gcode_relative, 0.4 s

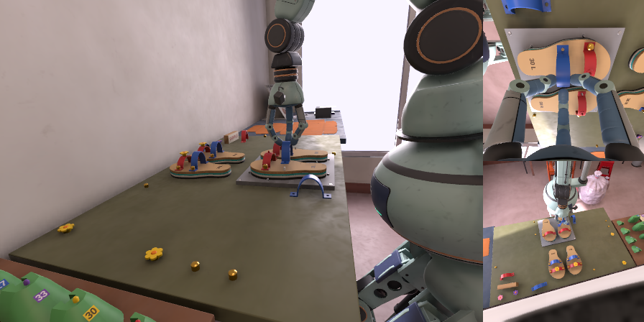R 266 -80 106, 0 0 -100, 86 -51 0, 21, tips 0 -20 146, 17 10 147, -14 8 145. Base. Camera 161 571 254, 33 -90 -29, -94 -32 -8

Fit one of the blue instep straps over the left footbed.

G91 G1 X0.0 Y0.1 Z-2.3 A0.1 B-0.2 C-0.7 S17.8
